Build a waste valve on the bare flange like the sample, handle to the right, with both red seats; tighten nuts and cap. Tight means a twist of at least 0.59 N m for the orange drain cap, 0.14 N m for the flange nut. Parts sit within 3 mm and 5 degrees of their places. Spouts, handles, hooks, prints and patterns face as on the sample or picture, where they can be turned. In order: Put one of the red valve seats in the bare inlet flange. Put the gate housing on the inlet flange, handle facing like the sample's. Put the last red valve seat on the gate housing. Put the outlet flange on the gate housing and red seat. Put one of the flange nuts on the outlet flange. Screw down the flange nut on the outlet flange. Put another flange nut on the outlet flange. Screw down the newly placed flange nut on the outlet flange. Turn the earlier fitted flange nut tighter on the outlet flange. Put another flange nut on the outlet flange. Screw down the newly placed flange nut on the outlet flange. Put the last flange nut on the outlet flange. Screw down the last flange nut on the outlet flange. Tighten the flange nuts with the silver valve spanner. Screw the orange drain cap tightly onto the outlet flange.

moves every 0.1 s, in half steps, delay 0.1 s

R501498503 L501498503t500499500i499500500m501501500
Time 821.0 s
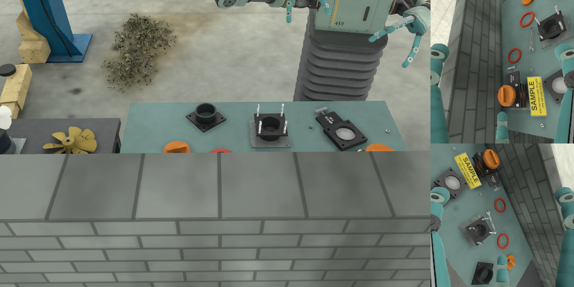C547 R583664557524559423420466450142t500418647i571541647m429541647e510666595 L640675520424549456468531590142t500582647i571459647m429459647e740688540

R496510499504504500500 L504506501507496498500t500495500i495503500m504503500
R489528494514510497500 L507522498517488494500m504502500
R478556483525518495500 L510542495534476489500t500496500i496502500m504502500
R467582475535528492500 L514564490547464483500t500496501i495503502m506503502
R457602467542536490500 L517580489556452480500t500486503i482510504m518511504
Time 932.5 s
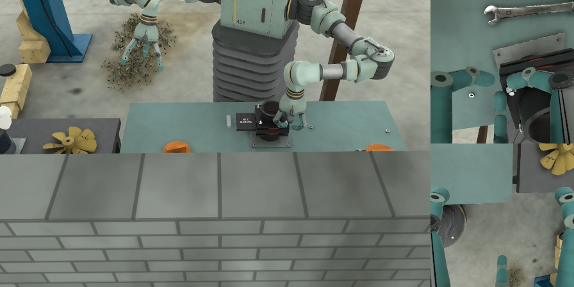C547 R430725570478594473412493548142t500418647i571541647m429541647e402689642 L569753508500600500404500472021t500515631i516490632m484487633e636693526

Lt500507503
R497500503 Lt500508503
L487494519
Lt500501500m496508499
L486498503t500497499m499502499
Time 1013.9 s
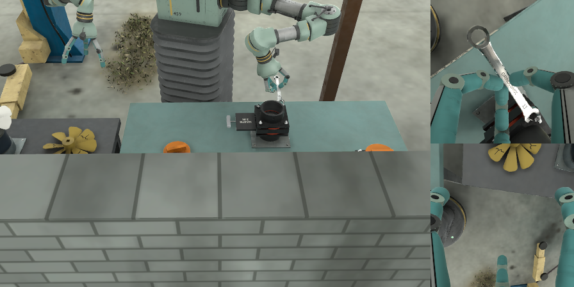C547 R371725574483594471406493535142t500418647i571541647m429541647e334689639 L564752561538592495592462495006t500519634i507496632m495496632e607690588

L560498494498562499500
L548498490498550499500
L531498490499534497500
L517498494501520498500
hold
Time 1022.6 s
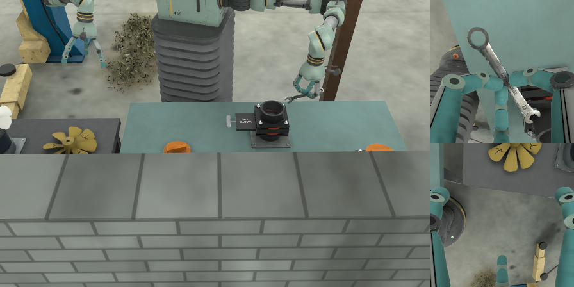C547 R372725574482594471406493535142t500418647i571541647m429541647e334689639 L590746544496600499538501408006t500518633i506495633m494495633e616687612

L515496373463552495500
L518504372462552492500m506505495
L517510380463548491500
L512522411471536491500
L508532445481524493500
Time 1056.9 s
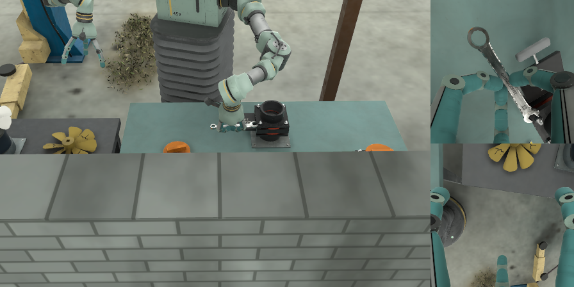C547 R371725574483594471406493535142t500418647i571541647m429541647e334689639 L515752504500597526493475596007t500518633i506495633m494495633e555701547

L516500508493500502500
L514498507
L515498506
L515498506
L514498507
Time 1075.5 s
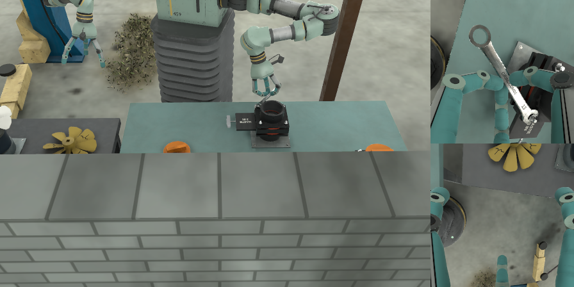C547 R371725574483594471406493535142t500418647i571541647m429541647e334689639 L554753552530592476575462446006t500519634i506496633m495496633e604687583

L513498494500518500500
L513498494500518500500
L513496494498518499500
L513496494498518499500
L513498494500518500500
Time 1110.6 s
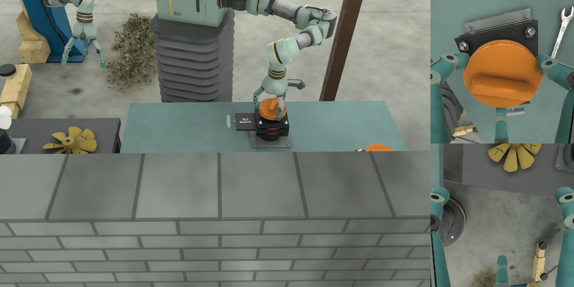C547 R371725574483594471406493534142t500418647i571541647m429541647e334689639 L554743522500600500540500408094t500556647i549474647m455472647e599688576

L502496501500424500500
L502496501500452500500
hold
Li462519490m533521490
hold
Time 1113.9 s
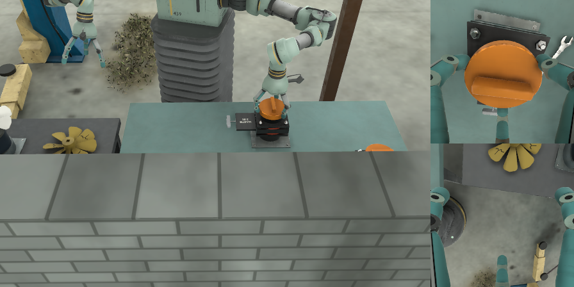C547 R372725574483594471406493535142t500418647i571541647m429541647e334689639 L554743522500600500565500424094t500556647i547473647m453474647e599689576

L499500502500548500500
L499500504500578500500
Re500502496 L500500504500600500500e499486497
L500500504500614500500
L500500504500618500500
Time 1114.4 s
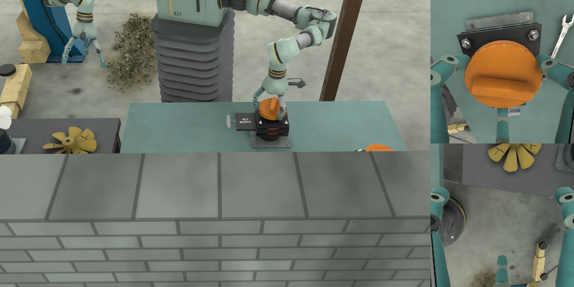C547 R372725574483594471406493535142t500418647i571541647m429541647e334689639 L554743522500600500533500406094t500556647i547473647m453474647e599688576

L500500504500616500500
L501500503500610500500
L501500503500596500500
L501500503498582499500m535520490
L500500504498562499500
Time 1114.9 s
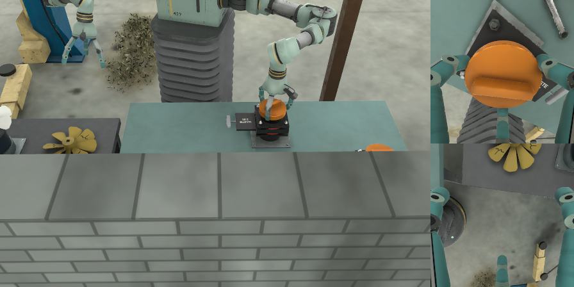C547 R372725574483594471406493535142t500418647i571541647m429541647e334689639 L554743522500600500454500411094t500556647i547473647m453474647e599686576

L499500504500548500500
L499500504500538500500i466521491m537518490
L499498504500532500500
L498498506500528500500
L498500506500526500500i467523491m538517490
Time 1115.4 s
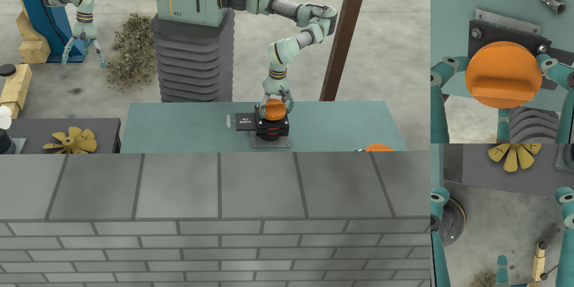C547 R372725574483594471406493535142t500418647i571541647m429541647e334689639 L554743522500600500426500433094t500556647i545472647m451475646e599685577

L498500506500522500500
L498498506500516500500
L498498506500514500500
L498498506500514500500t500472496i470525491m540515490
L498500506500514500500
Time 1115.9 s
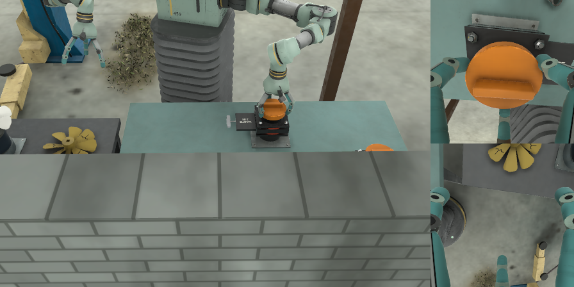C547 R372725574482594471406493535142t500418647i571541647m429541647e334689639 L555743522500600500419500441094t500556647i544471647m450476646e599685577

L499496504500500500500i471526491m541513490
hold
L499496504i472527491m542511490
hold
hold
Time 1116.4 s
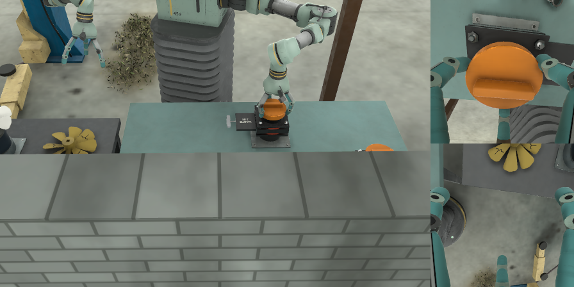C547 R372725574483594471406493535142t500418647i571541647m429541647e334689639 L555743522500600500420500440093t500556647i544472647m451475646e599685577

Lt500474497i471521493m537516492
Lt500488500i488511499m517506499
Lt500501500i501500500m500499500
Lt500502500i502500500m499499500
Lt500503500i503499500m498498500
Lt500503500i503499500m498497500
Lt500508500i510496500m494494500
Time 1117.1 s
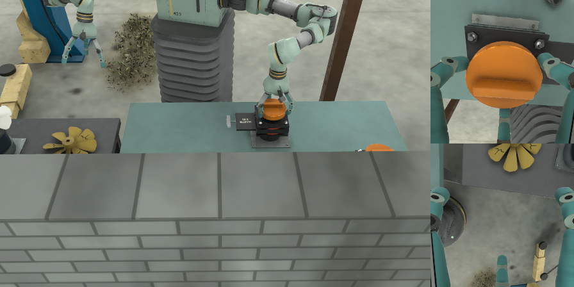C547 R372725574482594471406493535142t500418647i571541647m429541647e334689639 L555743522500600500419500441099t500560647i547470647m448475646e599685576

Lt500506500m495494500
Li507498500
Lm499497500
hold
hold
hold
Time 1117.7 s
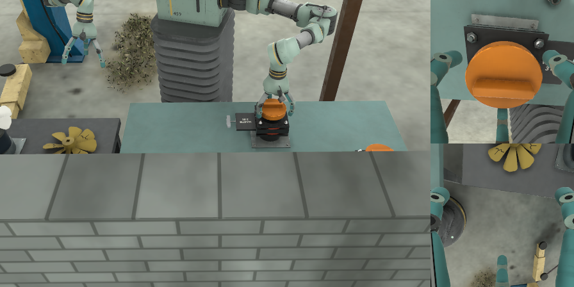C547 R372725574483594471406493535142t500418647i571541647m429541647e334689639 L555743522500600500418500442116t500566647i557467647m443467647e599685576

hold
L501476503
L507452505498500499500
L532430512493498495500
L564426524488498491500
L596436536483496487500
L618454544480496486500
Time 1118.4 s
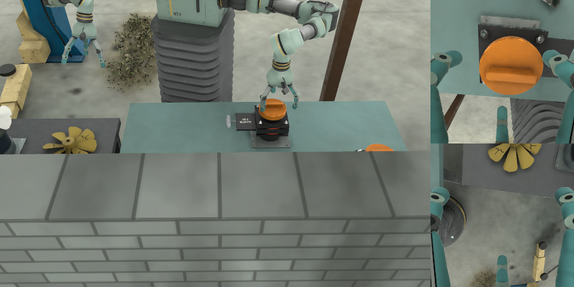C547 R371725574483594471406493535142t500418647i571541647m429541647e334689639 L559734523502600497419500442116t500566647i557467647m443467647e602682580

L630468546477494483500
L635476546477494483500
L631480544477494483500
L621482541478496485500
L597486536483496487500
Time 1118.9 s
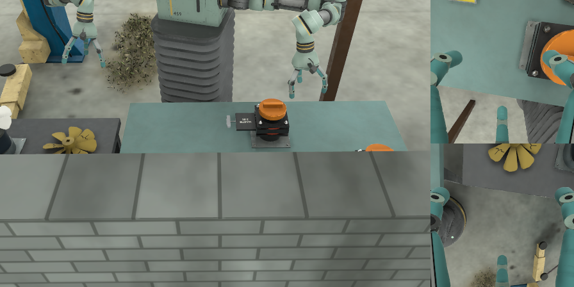C547 R372725574482594471406493535142t500418647i571541647m429541647e334689639 L586727531514597481421499439116t500566647i557467647m443467647e613686601

L573488527487498489500
L541492517
L518494509
hold
hold
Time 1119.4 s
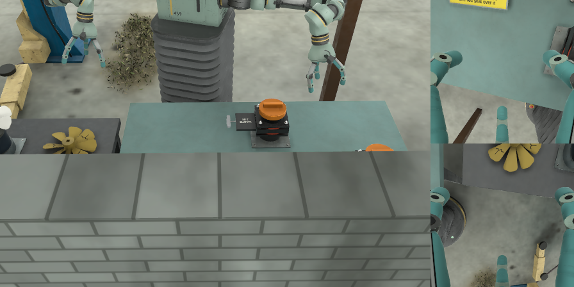C547 R372725574482594471406493535142t500418647i571541647m429541647e334690639 L601725536521594473422499438116t500566647i557467647m443467647e617690614

hold
hold
hold
hold
hold
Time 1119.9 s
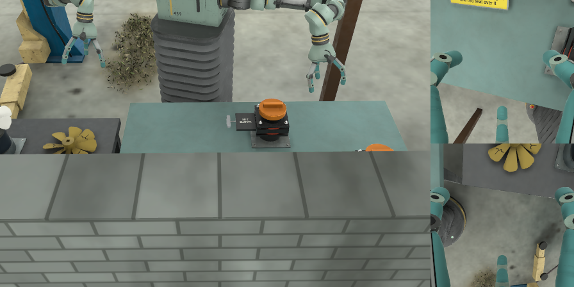C547 R372725574482594471406493535142t500418647i571541647m429541647e334689639 L601725536521594473422499438116t500566647i557467647m443467647e617690614

hold
hold
hold
hold
hold
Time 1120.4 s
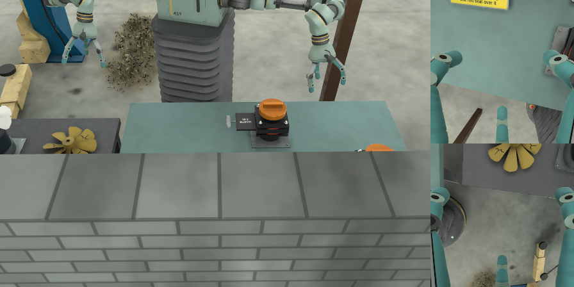C547 R372725574482594471406493535142t500418647i571541647m429541647e334689639 L601725536521594473422499438116t500566647i557467647m443467647e617690614

done
